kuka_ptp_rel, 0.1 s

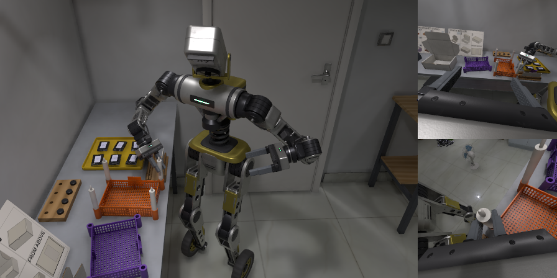R joints -19 46 -7 138 -109 69 -44, 261 -128 125, 13 70 -70, 98 -19 0, 20. L joints -30 36 65 132 -55 83 -54, 274 310 345, 56 -79 -27, -83 -54 -14, 110. Torso joints 473. Base. Camera 1125 687 1070, -70 -45 -56, -54 84 -1

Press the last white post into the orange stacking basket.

R: PTP_REL {A1 -0.30, A2 -0.30, A3 -0.51, A4 -0.71, A5 -0.46, A6 -0.52, A7 -0.81}
R: GRIP(0.1)
